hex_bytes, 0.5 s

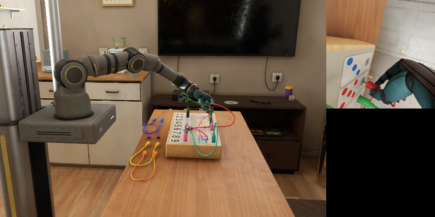R 214 376 1349, 19 59 -79, 97 0 24, 2, tips 15 28 104, 13 48 105, 5 38 52. Base. Camera 465, 0 26 97, 100 0 0

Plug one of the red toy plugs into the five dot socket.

800800800800800800FE280186B7D481A7937C1800800800800800800
